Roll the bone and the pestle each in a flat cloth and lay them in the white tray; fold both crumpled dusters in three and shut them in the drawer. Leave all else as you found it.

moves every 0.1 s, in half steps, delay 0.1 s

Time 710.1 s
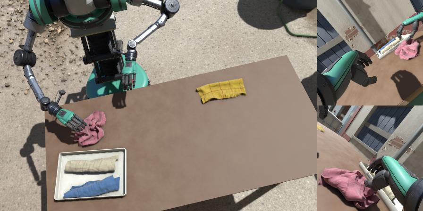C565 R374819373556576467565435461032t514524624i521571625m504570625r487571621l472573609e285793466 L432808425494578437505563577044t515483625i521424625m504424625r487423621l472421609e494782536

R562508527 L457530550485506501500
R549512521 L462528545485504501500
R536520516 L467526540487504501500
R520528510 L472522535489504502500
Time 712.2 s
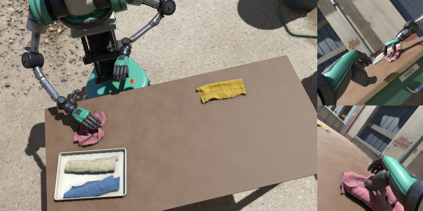C565 R388830379557575467565434462031t514524624i521571625m504570625r487571621l472573609e293800467 L417818442489564424509577564044t515483625i521424625m504424625r487423621l472421609e488792549

R499500504
R500502508
R501502516
R501500523
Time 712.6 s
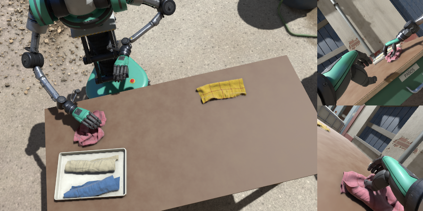C565 R388831380557575467565434462032t515524624i521571625m504570625r487571621l472573609e293800468 L417818442489564424509577564044t515483625i521424625m504424625r487423621l472421609e488792549

R502500529
R503500535
R504502538
R504500538
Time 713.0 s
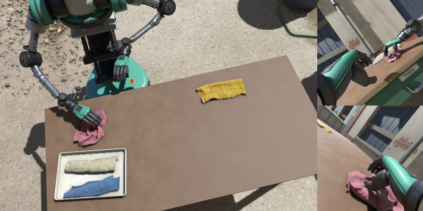C565 R388831385557575467565434462032t515523624i521571625m504570625r487571621l472573609e289800470 L417818442489564424509577564044t515483625i521424625m504424625r487423621l472421609e488792549

R504502540
R502502537
R504502538
R504500538
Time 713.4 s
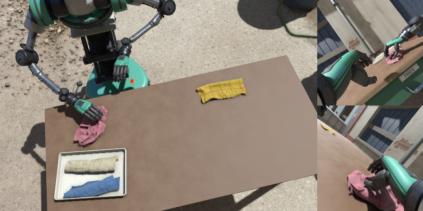C565 R389831393557575467565434462032t515523624i521571625m504570625r487571621l472573609e284798472 L417818442489564424509577564044t515483625i521424625m504424625r487423621l472421609e488792549

R504500538
R504500540
R504500540
R502500537t500499500
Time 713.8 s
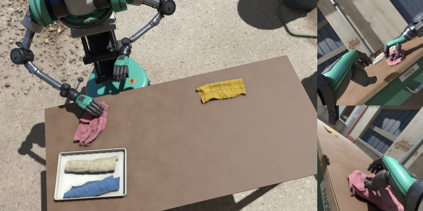C565 R390831400557575467565434462032t515524624i521571625m504570625r487571621l472573609e279793470 L417818442489564424509577564044t515483625i521424625m504424625r487423621l472421609e488792549

R504502538
R504502538
R504500540t500499501
R502500537
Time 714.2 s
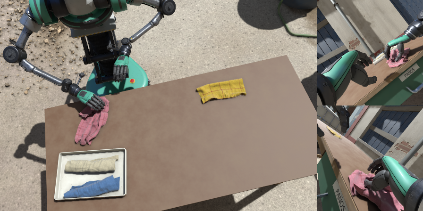C565 R390832408557575467565434462031t515524624i521571625m504570625r487571621l472573609e276784466 L417818442489564424509577564044t515483625i521424625m504424625r487423621l472421609e488792549

R503500535t500498501
R504500531
R503500525
R503502517t501497500
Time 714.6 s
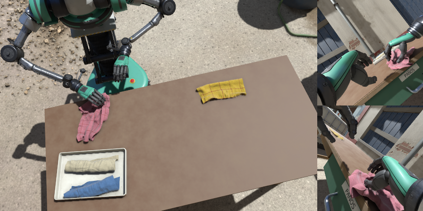C565 R391832415557575467565434462031t514525625i521571625m504570625r487571621l472573609e274781466 L417818442489564424509577564044t515483625i521424625m504424625r487423621l472421609e488792549

R502502511
hold
Rt501496500
R500500500
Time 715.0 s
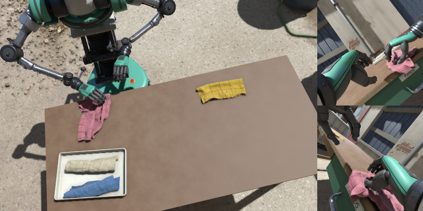C565 R391832417557575467565434462031t515524624i521571625m504570625r487571621l472573609e274781467 L417818442489564424509577564044t515483625i521424625m504424625r487423621l472421609e488792549

Rt501496501
Rt501496501
R502500502t501496501
R503500507
R504502511t501495501
R505502515
R505502515
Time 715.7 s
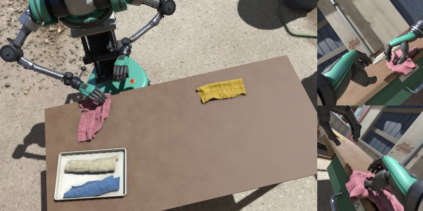C565 R392832418557575467565434462032t515524624i521571625m504570625r487571621l472573609e274780466 L417818442489564424509577564044t515483625i521424625m504424625r487423621l472421609e488792549

R504500511
R503500507
hold
hold
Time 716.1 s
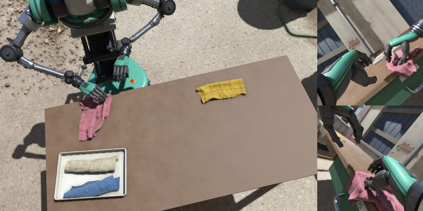C565 R392832421557575467565434462032t515524625i521571625m504570625r487571621l472573609e274780466 L417818442489564424509577564044t515483625i521424625m504424625r487423621l472421609e488792549

Rt502495500
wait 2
L496502499
Rt501495501 L492506500t500504500i500496500m500496500r500496500l500496500
L485512501498500500500
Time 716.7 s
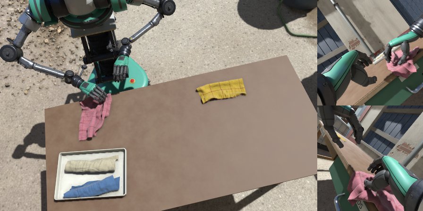C565 R392832421557575467565434462032t515523624i521571625m504570625r487571621l472573609e274780466 L417818442489564424509577564044t515483625i521424625m504423625r487423621l472421609e488792549

L480516500496500501500
L471524500
L465528501496500501500
L463530502496500501500
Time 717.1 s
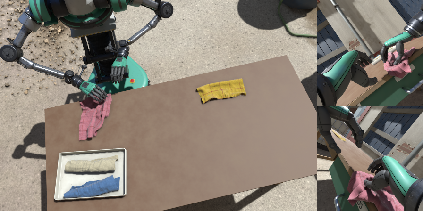C565 R392832421557575467565434462032t515523624i521571625m504570625r487571621l472573609e274780466 L412822442489563423509578562051t514486625i521420625m504420625r487420621l472418609e484797549

L463530500494502501500e471534494
L465532501e471530492
L467534499496500501500e471528494
L469536500
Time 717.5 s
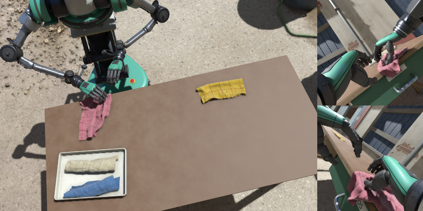C565 R392832421557575467565434462032t515523624i521571625m504570625r487571621l472573609e274780466 L405829442488560421509580559051t514486625i521420625m504420625r487420621l472417609e478804548

L474536499
Rt500496501 L480534498
L484528497
L490522498
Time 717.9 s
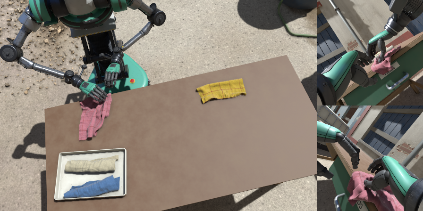C565 R392832421557575467565434462032t515523624i521571625m504570625r487571621l472573609e274780466 L400836441488559420508581558051t514486625i521420625m504420625r487420621l472417609e472809548

L494512499
L498506500
hold
L500500500
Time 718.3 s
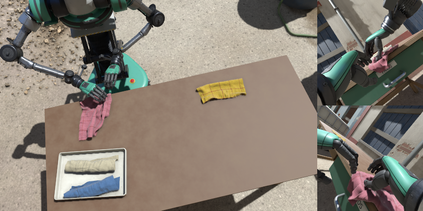C565 R392832421557575467565434462032t515523625i521571625m504570625r487571621l472573609e274780466 L399838441488559420508581558051t514486625i521420625m504420625r487420621l472417609e470811547

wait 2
R500498500 L498500500t501503500i500497500m500497500r501497500l501498500
R500494500 L498502498498500500500
R500484500 L496504497496500499500r500497500l500498500
R498474500 L495504495494500501500l500498500
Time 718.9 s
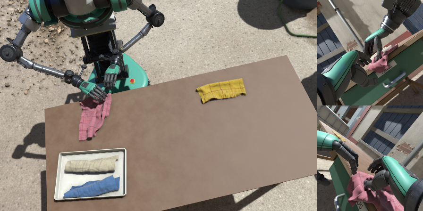C565 R392831421557576467565434462034t515521625i521571625m504570625r487571621l472573609e274780466 L398838441488558420509581558056t515489625i521418625m504417625r488417621l473416609e470811547

R495466497t500500499 L493504492494500501500
R487464493t500503499 L494506491494500501500
R476466489502500502500 L496508489494500501500
R464468484t500503500 L497506487494500501500
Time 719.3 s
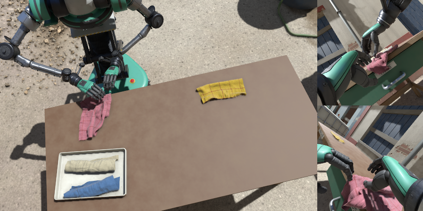C565 R391824420557575467565434462034t515521624i521571625m504570625r487571621l472573609e272776466 L397839439488555417508584554057t515489625i521417625m504417625r487416621l473414609e468812546

R454470478501500504500 L497506485496500501500
R450474477503500505500 L497506485496500501500
R448476475503500505500 L497504485496500501500
R450478473503498505500 L497504483496500501500
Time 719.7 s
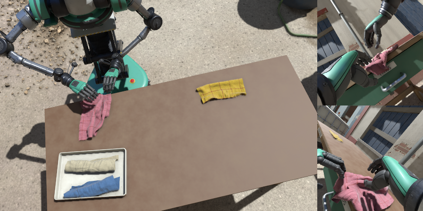C565 R381819416554578468567437460032t515524624i521571625m504570625r487571621l472573609e266769469 L397841436488552415508586551057t515489625i521417625m504417625r487416621l473414609e467814543

R454482468503498505500 L500504482
R458488465503500505500 L502502480498500502500
R461492463503502505500 L503500478498500502500
R463492462503500507500 L503500478496500499500
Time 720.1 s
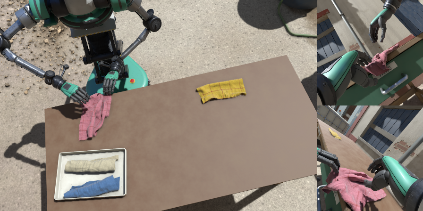C565 R372816410552580470569440459032t516524624i521571625m504570625r487571621l472573609e262766473 L397841432487550414507587549057t515489625i521417625m504417625r487416621l473414609e465815541

R463494462503500507500 L503500476
R463494462503500505500 L503500478498500500500
R467496464503500505500 L502498480498500502500
R472496469503500505500 L503498484
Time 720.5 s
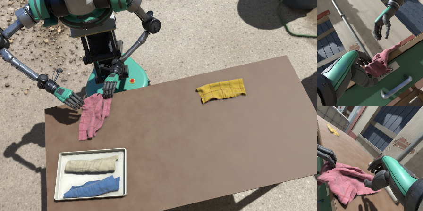C565 R364815402549583472571444458032t515524624i521571625m504570625r487571621l472573609e261765474 L397841427487548413507588547057t515489625i521417625m504417625r487416621l473414609e464815538

R480496477 L502500488
R486496487 L502500492
hold
hold
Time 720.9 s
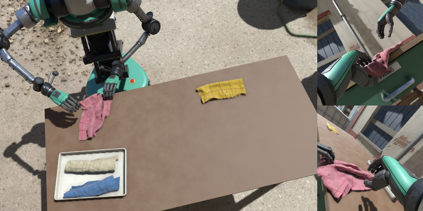C565 R361814398547584473572445458032t515524624i521571625m504570625r487571621l472573609e261765474 L397841425487547413507588547057t515489625i521417625m504417625r487416621l473414609e463816536

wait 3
R500500500 L500500500
Lt500496500i500505500m500505500r500505500l500505500
L500498502t500495500l500506500
L499496504i500505500m500505500r500505500l500505500
